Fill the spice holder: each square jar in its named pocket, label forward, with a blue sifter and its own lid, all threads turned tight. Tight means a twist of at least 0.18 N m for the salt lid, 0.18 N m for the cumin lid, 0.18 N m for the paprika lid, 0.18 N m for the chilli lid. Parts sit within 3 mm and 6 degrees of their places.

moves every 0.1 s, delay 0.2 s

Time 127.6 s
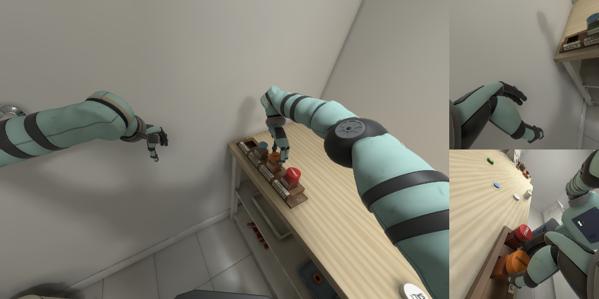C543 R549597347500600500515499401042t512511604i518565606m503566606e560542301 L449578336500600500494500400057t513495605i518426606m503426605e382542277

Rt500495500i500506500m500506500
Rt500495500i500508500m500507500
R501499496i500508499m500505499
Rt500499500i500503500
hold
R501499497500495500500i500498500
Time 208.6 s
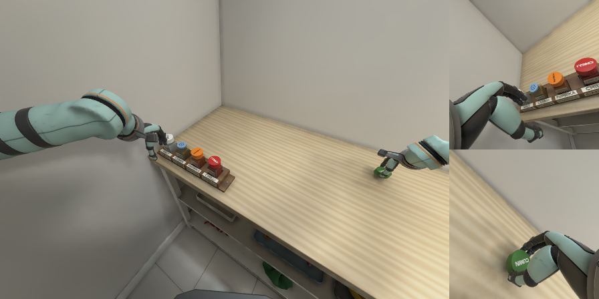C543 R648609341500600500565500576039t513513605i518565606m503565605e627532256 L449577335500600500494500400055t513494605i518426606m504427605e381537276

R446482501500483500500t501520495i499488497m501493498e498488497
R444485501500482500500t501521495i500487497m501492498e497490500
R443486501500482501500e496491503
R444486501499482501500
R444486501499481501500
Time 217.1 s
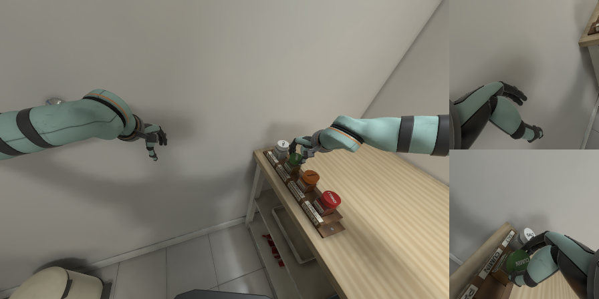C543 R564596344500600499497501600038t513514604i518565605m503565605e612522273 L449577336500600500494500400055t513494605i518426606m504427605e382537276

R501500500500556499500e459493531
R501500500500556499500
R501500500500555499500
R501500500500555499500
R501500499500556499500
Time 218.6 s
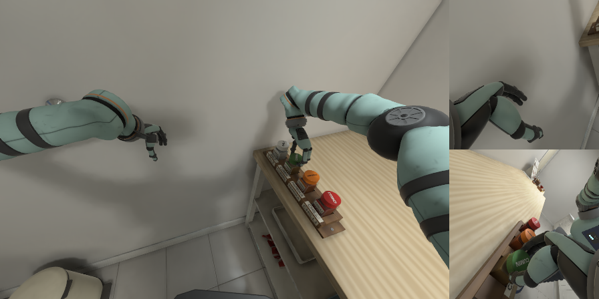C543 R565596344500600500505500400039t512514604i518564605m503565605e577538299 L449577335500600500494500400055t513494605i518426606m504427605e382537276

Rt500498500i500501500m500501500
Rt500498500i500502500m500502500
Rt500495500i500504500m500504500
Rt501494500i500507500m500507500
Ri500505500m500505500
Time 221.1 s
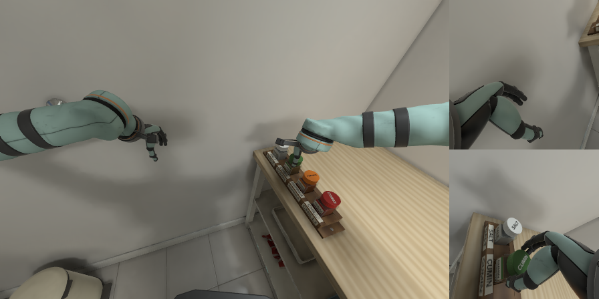C543 R564597345501600500526500596054t512506604i518572605m503572605e609521277 L449578336500600500494500400055t513494605i518426606m504427605e382537276

R502498499500466501500t500505500i500494500m501495500
Rt500504500i500495500m501495500
R501499500500499501500t500504500m500495500
Rt500499500i500501500m500495500
Rt500506500i499497500m500499500
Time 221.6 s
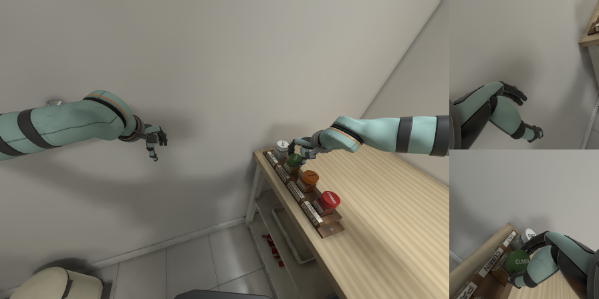C543 R564597344501600500476500597042t513511604i518566605m504566606e615523271 L449578336500600500494500400055t513494605i518426606m504427605e382537276

Rt500514498i499492499m500497499
Rt501522496i499487498m500494498
Ri500487498
Rt501521496i500486498m500492498
R500499499500510500500
R500499500500532500500i499486497
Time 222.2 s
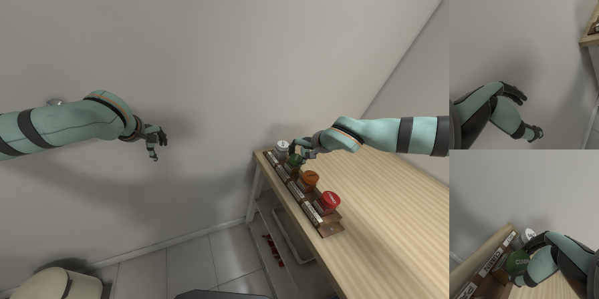C543 R564597345500600500476500597039t513513604i518564605m503565605e615523271 L449578336500600500494500400055t513494605i518426606m504427605e382537276

R500499500500549500500
R500499500500555500500
R500499500500555499500
R501499499500555499500
R501499499500555499500
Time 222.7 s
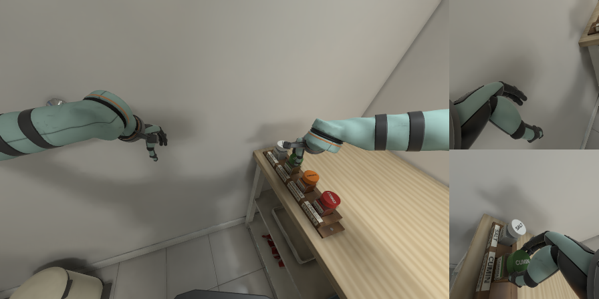C543 R565597345499600499549501587039t512513604i518564605m503564605e603521281 L449578336500600500494500400055t513494605i518426606m504427605e382537276

R501499499500556499500
R501499498500555499500t503522495
R501499498500555499500
R501499498500555499500
R501499498500554499500
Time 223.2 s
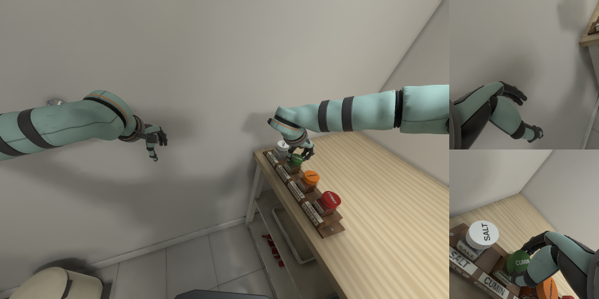C543 R565597345499600500600501499039t512513604i518564605m503564605e584524293 L449578336500600500494500400055t513494605i518426606m504427605e382537276

R501499498500554500500
R501499498500554500500
R501499497500554500500
R501499497500553500500
R501499498500542500500t501512498i500493499m500496499
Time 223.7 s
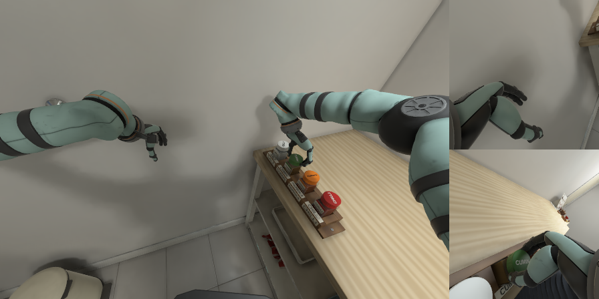C543 R565597344500600500547500412039t513513604i518564605m503564605e575535298 L449578335500600500494500400055t513494605i518426606m504427605e382537275

R501499498500521500500t500501500i500499500m500499500
Rt500499500i500501500m500501500
Rt500499500i500501500m500501500
Rt500499500i500502500m500502500
Rt500498500i500502500m500503500
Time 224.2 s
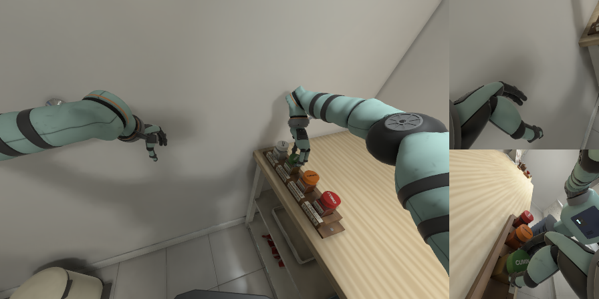C543 R565597344500600500499500400042t512511604i518566605m503566606e576539299 L449578336500600500494500400055t513494605i518426606m504427605e382537276

Rt501493500i500507500m500507500
Rt501495500m500506500
Rm500503500
Ri499501500
R500499497500498500500
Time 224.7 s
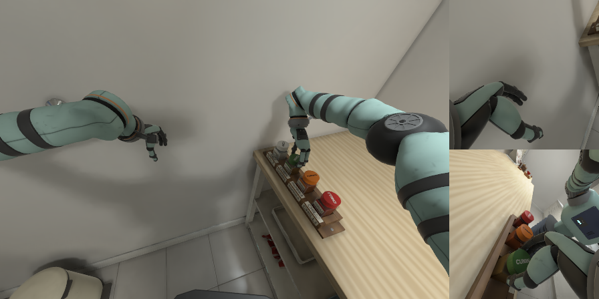C543 R565597344500600500499500400054t513506605i518572605m503573606e576539299 L449578335500600500494500400055t513494605i518426606m504427605e382537276

R501499497500493500500
R501498498500481500500
R500498498501464500500
R500499498501452500500
R500498498500448500500e504483496
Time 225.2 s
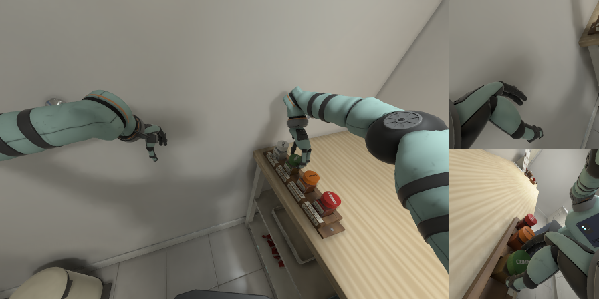C543 R565597344500600500522500402054t513506604i517573605m503572606e575535298 L449578335500600500494500400055t513494605i518426606m504427605e382537275

R500498499500448500500
R501498499500448500500
R501498499500449500500
R500499499500449500500
R500498499500449500500
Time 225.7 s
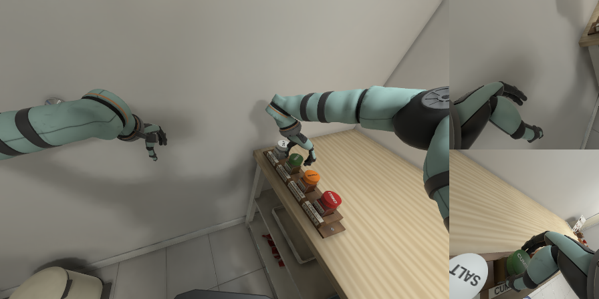C543 R565597344500600500594500467054t513506604i517573605m503572606e582524294 L449577335500600500494500400055t513494605i518426606m504427605e382537275

R500498499500449500500
R500499499500449501500e535497481
R500499498500449501500
R501499498500448501500
R501499499500449501500
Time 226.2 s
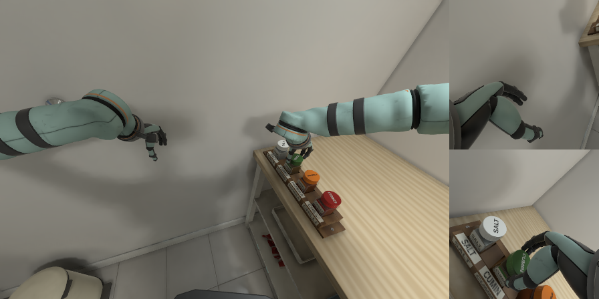C543 R564597345501600500578500562054t513506604i517573605m503572606e599519284 L449577335500600500494500400055t513494605i518426606m504427605e382537276

R501499499500449501500t500505500i500495500m500495500
R501499498500448501500
R502498499501459501500t500505500m500495500
R502498501501480502500t500505500i500495500m500495500
R501498501i500495500m500494500
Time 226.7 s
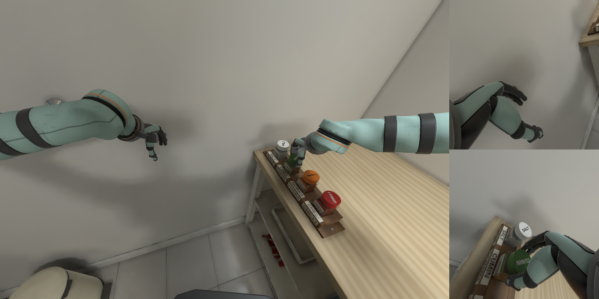C543 R564597344501600500491500600047t513509605i517569605m503568606e614523271 L449577336500600500494500400055t513494605i518426606m504427605e382537276

Rt499500500i501495500m500494500
Ri501500500m500499500
Rt500509499i500496499m501498499
Rt501518497i499492498m501497498
Rt502523496i499487498m501494498
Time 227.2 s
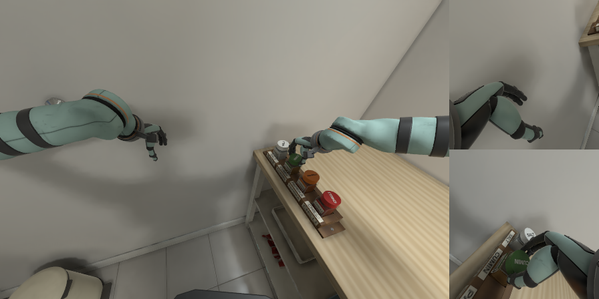C543 R564597345500600500481500598042t513510605i518565606m503564606e615523271 L449577335500600500494500400055t513494605i518426606m504427605e382537276

Rt502521496m500493498
R500499499500509500500t503528493i499482496m500490497
R500499499499529499500t503532491i499479495m500488497
R500499499499543499500t503534489i499477493m501486496
R500499500500547500500
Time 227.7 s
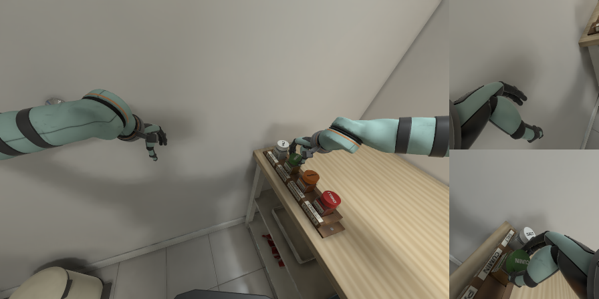C543 R564597345500600500493500600038t513513604i518564605m503564605e613523273 L449577336500600500494500400055t513494605i518426606m504427605e382537276

R500499500501548500500e468494526
R501499499500549499500i499478494
R501499499500549499500
R501499499500548499500
R501499499500548499500
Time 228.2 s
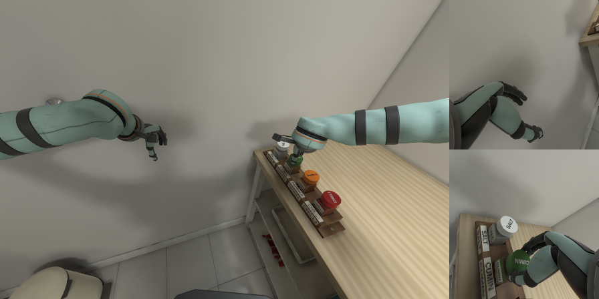C543 R565597345499600500575501567038t513513605i517563605m503563605e597520286 L449577336500600500494500400055t513494605i518426606m504427605e382537276

R501499499500548499500
R501499498500548499500
R501499498500548500500
R501499498500548500500
R501499498500547500500
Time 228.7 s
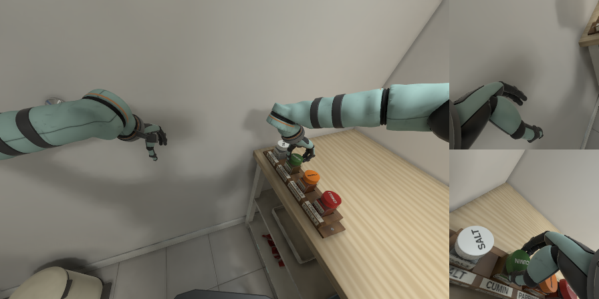C543 R565597344500600500598500480038t513513605i517563605m503563605e582525294 L449577335500600500494500400055t513494605i518426606m504427605e382537276

R501499498500541500500
R501499498500529500500
R501499498500520500500
R501499498500518500500
R501499498500518500500
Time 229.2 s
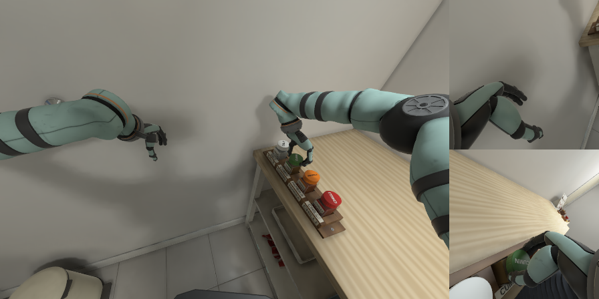C543 R565597344500600500558500419038t513513605i517564605m503563605e576532298 L449577335500600500494500400055t513494605i518426606m504427605e382537275

R501499498500517500500
R501499498500517500500
R501499498500518500500t505534488
R501499498500518500500
R500499498500518500500
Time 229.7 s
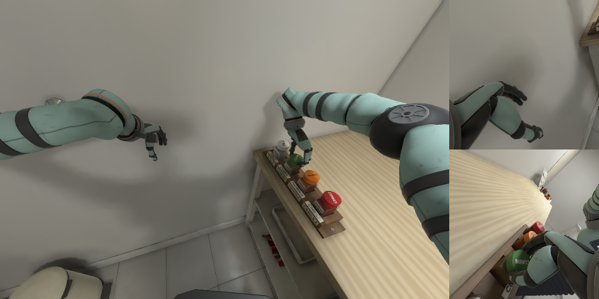C543 R565597344500600500528500404038t511513604i518564605m503564605e575536298 L449577335500600500494500400055t513494605i518426606m504427605e382537275

R500499498500515500500t508534489
hold
Rt512534489m499486496
hold
hold
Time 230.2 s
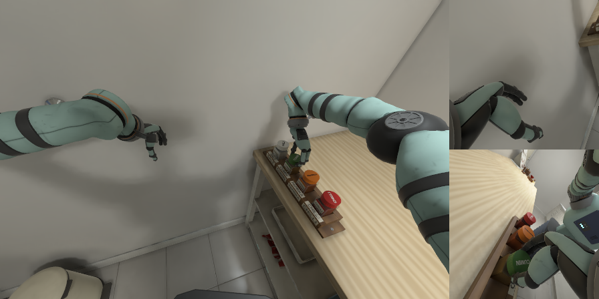C543 R565597344500600499505499400038t508514604i518563605m504564605e576538299 L449577335500600500494500400055t513494605i518426606m504427605e382537276

R500498498501506500500t512535488
R500498498501510500500
R500499498500511500500t513535488
R500499498500510500500
R500498498500507500500
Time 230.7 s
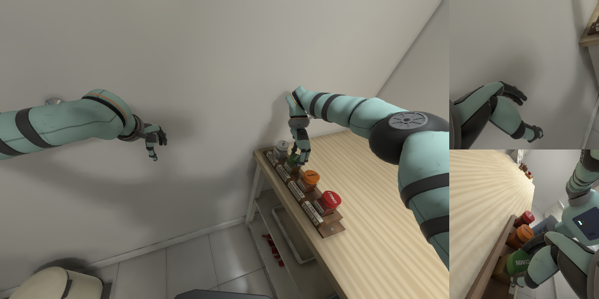C543 R565597344500600500497500400038t508514604i518563605m504564605e578539298 L449577335500600500494500400055t513494605i518426606m504427605e382537276

Rt515535488
hold
hold
R500499498500506500500
R500499498500510500500t516535487
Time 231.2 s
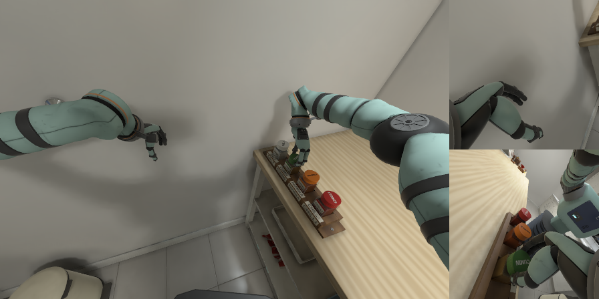C543 R565597344500600500491500400038t509513604i518563605m504564605e578539298 L449577335500600500494500400055t513494605i518426606m504427605e382537275

R500498498501511500500
R500498498501511500500
hold
Rt517536487
R500499498500503500500
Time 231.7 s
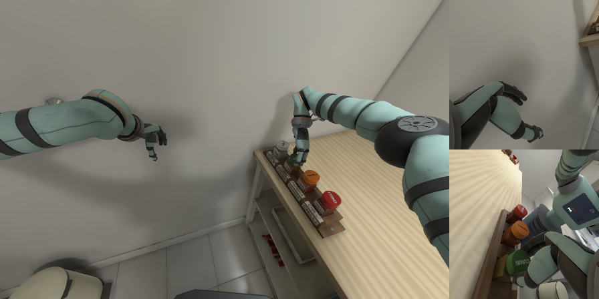C543 R565597344500600500477500403038t509513604i519563605m504564605e581540298 L449577335500600500494500400055t513494605i518426606m504427605e382537275

hold
Rt513528492i498483496m499489497
Rt506510499i499494499m500496499
Rt500499500i500501500m500501500
Rt501499500i500502500
Rt501499500i500502500m500502500
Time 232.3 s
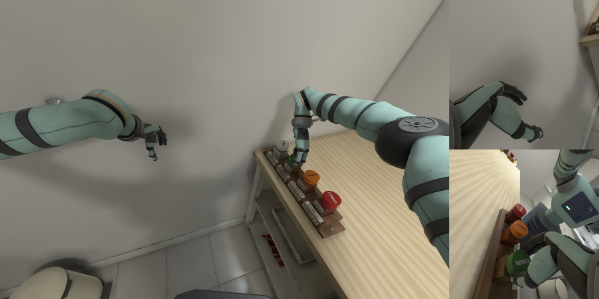C543 R565597344501600500476500403039t508512604i519563605m503564605e581540298 L449577335500600500494500400055t513494605i518426606m504427605e382537275

Rt502498500i500502500m500502500
Rt502494500i499505500m500506500
Rt504491500i499510500m500509500
Rt503494500i499508500m500507500
Rt502498500i499503500m500502500
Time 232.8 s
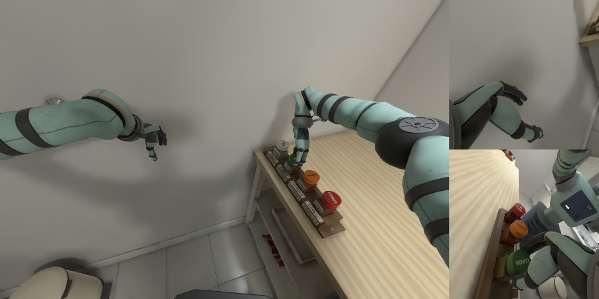C543 R565597344500600500475500403048t509508604i519568605m504569606e581540297 L449577335500600500494500400055t513494605i518426606m504427605e382537275

Rt501501500
hold
Rt501501500
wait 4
R500498497
hold
R501498497
hold
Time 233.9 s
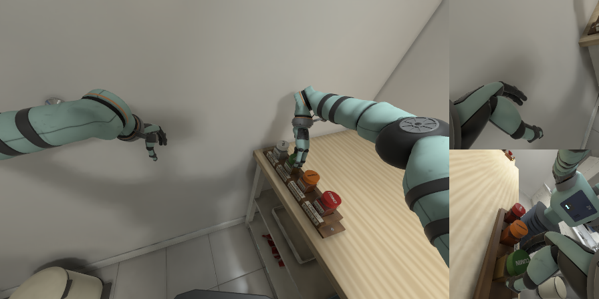C543 R565597344500600500475500403056t512505604i518573605m504573606e581540297 L449577335500600500494500400055t513494605i518426606m504427605e382537275

hold
hold
R500496497
R500487493
R499477488
R499465483e518481489
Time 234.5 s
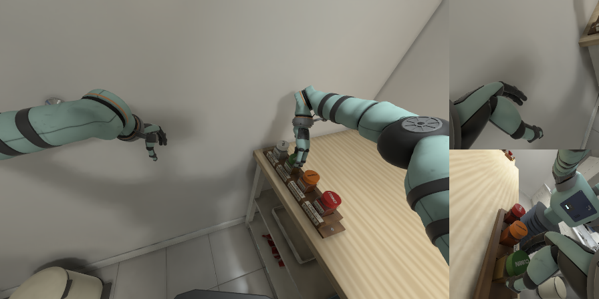C543 R565596343501600500475500403056t512505604i518573605m504573606e583538297 L449577335500600500494500400055t513494605i518426606m504427605e382537275

R499455479
R500452477
R499458479
R499480485
R499502491
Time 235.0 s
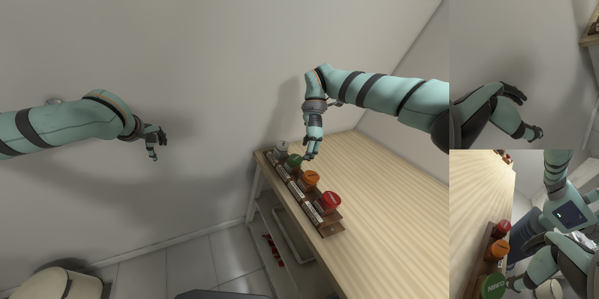C543 R564575334501600501475501403056t512505604i518573605m504573606e593525289 L449577335500600500494500400055t513494605i518426606m504427605e382537276

R500507496
hold
hold
hold
hold
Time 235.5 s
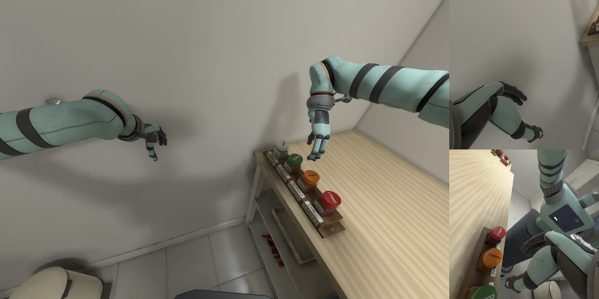C543 R564574331500600500475500403056t512505604i518573605m504573606e595525288 L449577335500600500494500400055t513494605i518426606m504427605e382537275

hold
hold
hold
hold
hold
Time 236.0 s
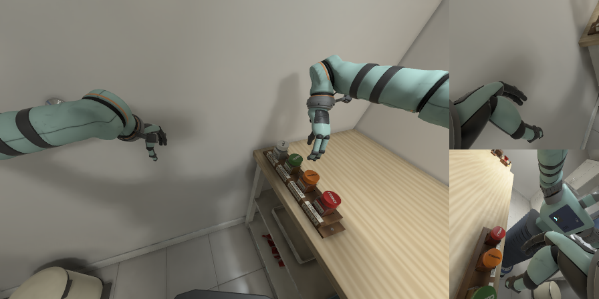C543 R564574331500600500475500403056t512505604i518573605m504573606e595525288 L449577335500600500494500400055t513494605i518426606m504427605e382537276

hold
hold
hold
hold
hold
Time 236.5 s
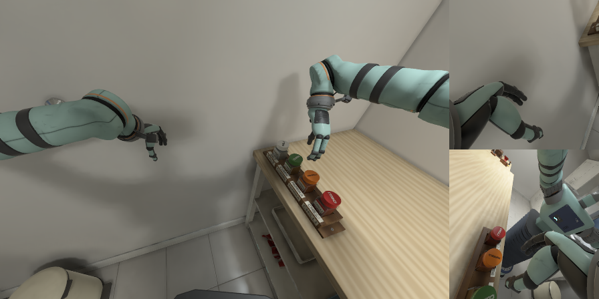C543 R564574331500600500475500403056t512505604i518573605m504573606e595525288 L449577335500600500494500400055t513494605i518426606m504427605e382537276

done
